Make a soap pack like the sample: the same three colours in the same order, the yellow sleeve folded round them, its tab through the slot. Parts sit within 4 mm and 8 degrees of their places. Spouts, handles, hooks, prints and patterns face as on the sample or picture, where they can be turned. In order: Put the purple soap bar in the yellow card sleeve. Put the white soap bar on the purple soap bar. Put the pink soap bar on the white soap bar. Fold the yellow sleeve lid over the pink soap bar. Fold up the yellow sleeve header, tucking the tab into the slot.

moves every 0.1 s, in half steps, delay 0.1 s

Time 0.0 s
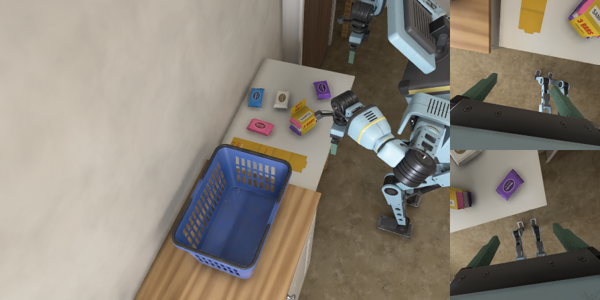C554 R605832606500600500544500590110e655790664 L570837495500600500545500589110e614790431

hold
R500492500e489516502 L500492500
R500476500501500502500e476536503 L500478500e506474501
R500462500e470538498 L500462500501500502500e510456501
R501456502e474524493 L502456499e510448501
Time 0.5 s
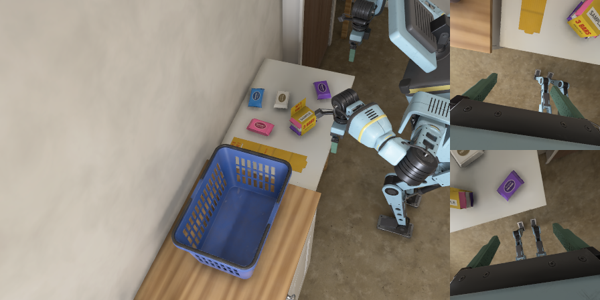C554 R605827606499600500544500590110e651795664 L570832495499600500545500589110e615785432

R500462500e479514490 L502460499e506446501
R498480501e484518489 L500478500499500498500e500460504
R498498501499500498500e486524492 L498496501e498482504
Re490522495 L498504501
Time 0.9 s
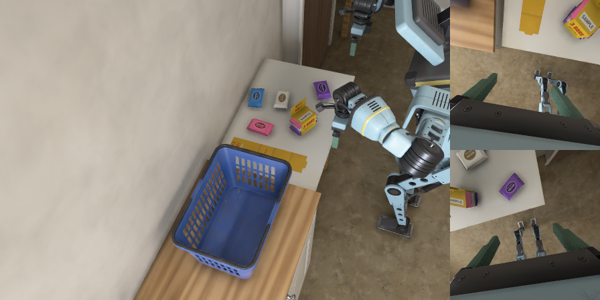C554 R605821606500600500544500590110e648797663 L570827494500600500545500589110e616777432

hold
hold
R500498500
B500501501
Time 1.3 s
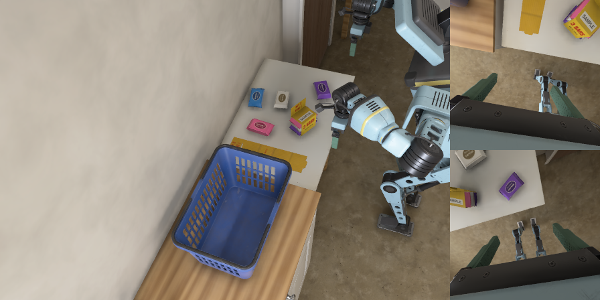C554 R605822606500600500544500590110e647800662 L570827495500600500545500589110e616777432

B502503504
B504507509
B506512514
B508516520
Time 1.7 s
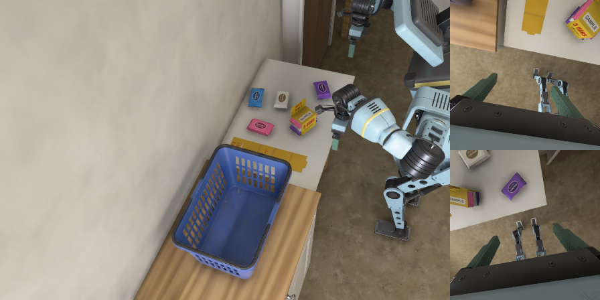C554 R602822604500600500543500590110e644800661 L569827491500600499544501590110e616777430

B510520525
B512524529
B514528533
B515531537
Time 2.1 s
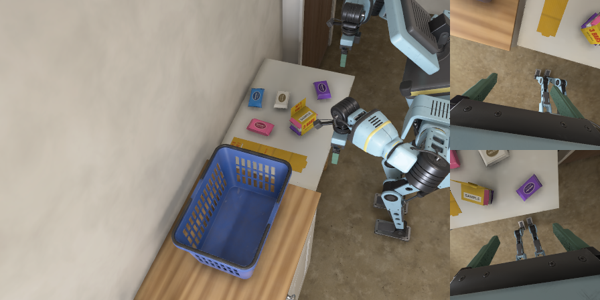C554 R590822590500600500536500593110e629800651 L566827475500600500537501593110e617777419

B516533540
B517535543
B518536545
B518538547
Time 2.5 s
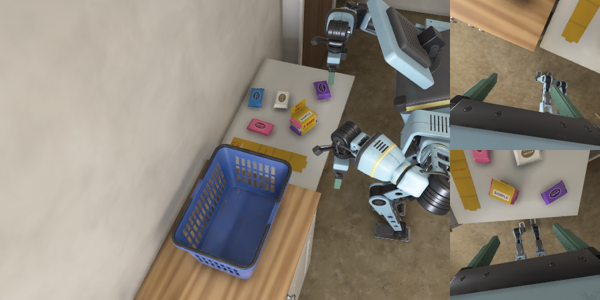C554 R573822566500600500524500597110e604800633 L563827449500600500525500597110e620777401

B518539547
B519539547
B519539547
B518538546
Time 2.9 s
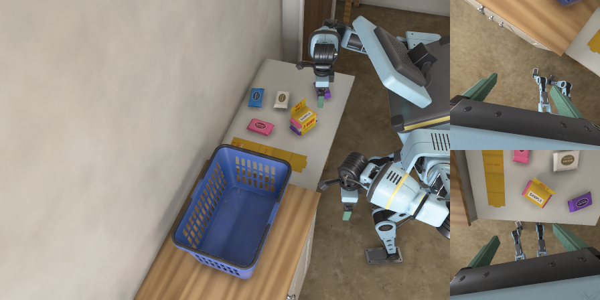C554 R555822532500600500508500600110e572800600 L564827416500600500509500600110e629777375

B517536545
B516534542
B516532540
B515530536
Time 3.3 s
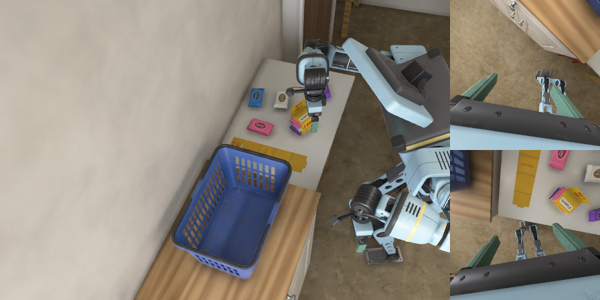C554 R546822507500600500496500600110e558800580 L568827392500600500497500600110e637777361

B513526532
B511522527
B509519523
B507515519
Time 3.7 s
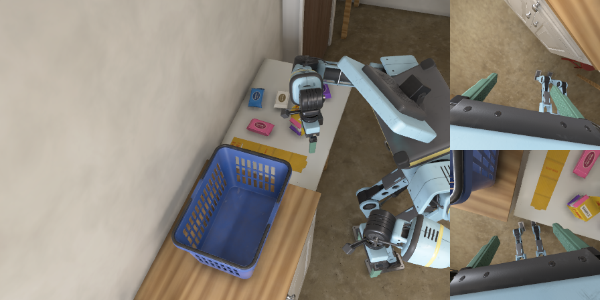C554 R540822486500600500487500599110e545800558 L573827374500600500488500599110e645777348

B506511514
B504506508
hold
R500500504500500500500
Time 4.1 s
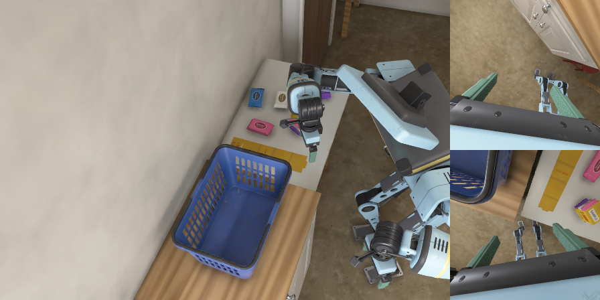C554 R539822478500600500484500599110e540800548 L575827366500600500485500599110e649777343

hold
hold
hold
R505506518500520500475e505486527 L490512495499504510500
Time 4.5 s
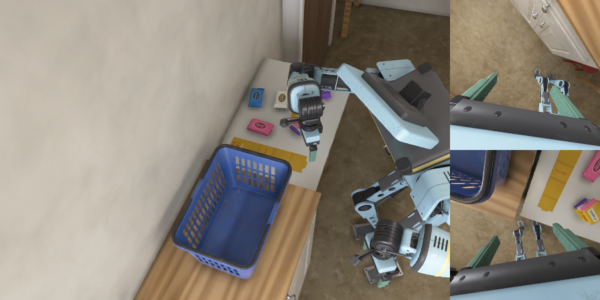C554 R539822478500600500484500599110e540800548 L576827367500600500485500599110e649777343

R510514539500540500500e512470556 L477522491498508520500
R513514546500546500500e521460570 L470532486497512528500
R514516545500548500500e526456567 L465538482497512533500
R514516545499548498500e530456566 L467536485498512530500
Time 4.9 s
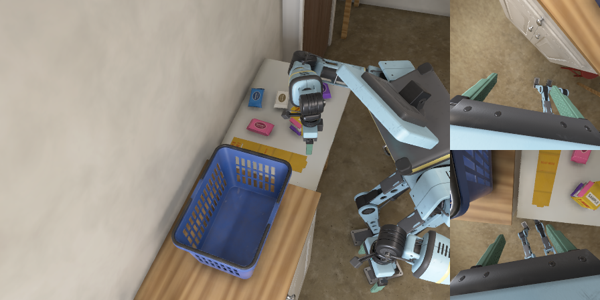C554 R541825486500600500511500599085e542795558 L571832364484599498491500600110e651785340

R513514546499550498500e529470560 L470528490498510527500e513574483
R512516549500552500500e524490556 L471526492499510524500e518536495
R516524563500564500500e526506567 L468530494500512526500
R521526579500582500500e536508584 L465534496501512532500
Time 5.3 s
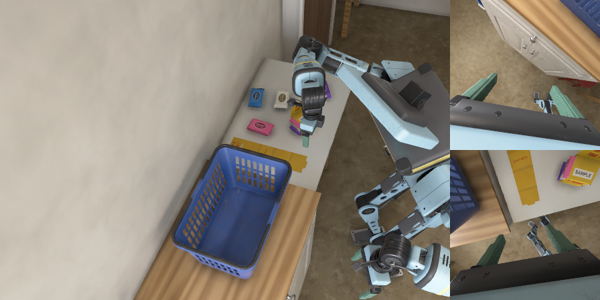C554 R544829499500600500555500584085e550789575 L563840362462593500501500600110e656800336

R525530588499592498500e547510589 L461538513503514534500
R525532591500596500500 L458536534503516534500
R523534589500596500500 L458528569502518525500
R523532589500594500500 L463516602502518515500
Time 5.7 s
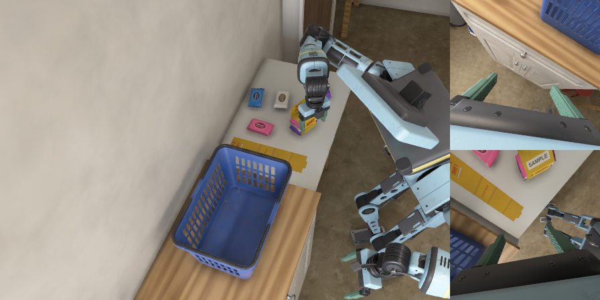C554 R549835516500600500593500537085e558791590 L555847366444582506511500599110e659798337

R523532589501592497500 L468510617501516509500e402630479
R523530585501592497500 L471506618500512504500e378642494
R523530585500592500500 L470502621500512504500e360630518
R523532589500594500500 L471504623500514504500e355608537
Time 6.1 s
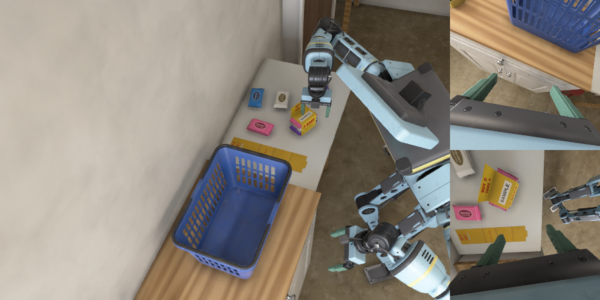C554 R554842534500600500595500469085e572798607 L548849391440579514521500598110e640822334

R523532589500594500500 L472506624500514504500e359584554
R523532589502594499500 L472506627499514503500e361566564
R523530589502594499500 L472504624500514504500
R526532590499594498500 L472506624502514503500
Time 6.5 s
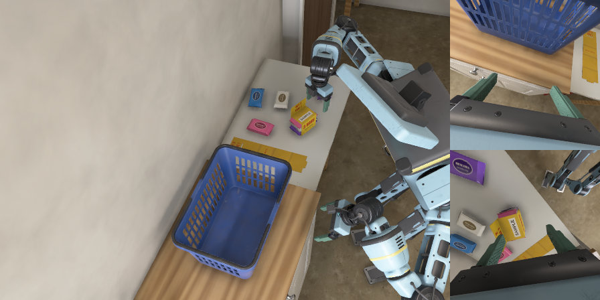C554 R560849556500600500544500410085e599811622 L541851422439577521532500595110e603844349

R526532590500594500500 L470506625502516503500
R523532589502594499500 L472504624502516503500
R522532588502594499500e599542503 L474506616502514503500
R522530588500594500500e603530499 L476504605502512503500
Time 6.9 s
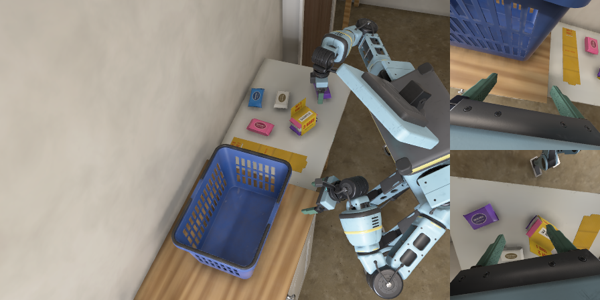C554 R565856576500600500475500403085e622821625 L535852448440575528542500591110e583849368

R522530588500594500500 L480504588501510502500
R523530589500594500500 L486502571501508502500
R522534588500592500500e582490484 L490504544
R523536585502588499500e566486484 L496500517501502502500
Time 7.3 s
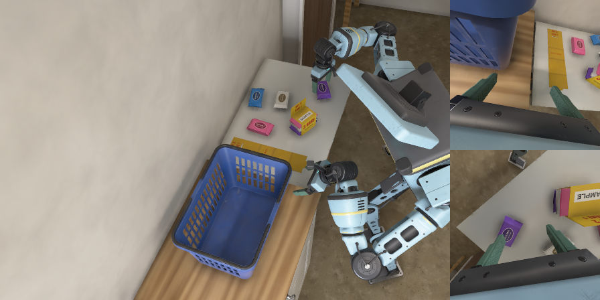C554 R570862593500600499423499436085e638823623 L531853463442575532547500588110e576850379

R522540576502580499500e554500485
R518548566500572500500e538506485
R512550545500548500500e525504491 Le498494497
R504544521500522500500e514502496
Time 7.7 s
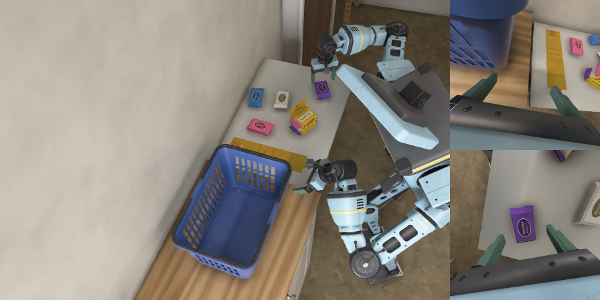C554 R574872609500600500401500488085e650822620 L531853464441574532548500588110e575850381

R500528507
R500512500
hold
hold
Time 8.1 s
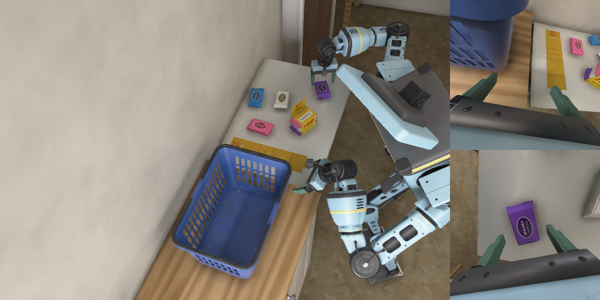C554 R574877610500600500400500493085e651823619 L531853464441574532548500588110e575849380

hold
R500514500501498502500
R500530500
R500546500500496500500
R498556501e497504502
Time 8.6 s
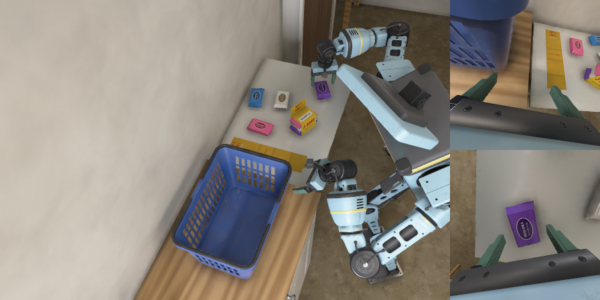C554 R575881610500600500400500492085e652822619 L531853464441574532548500588110e575849380

R500550500e496510500
R500534500
R500516500
hold
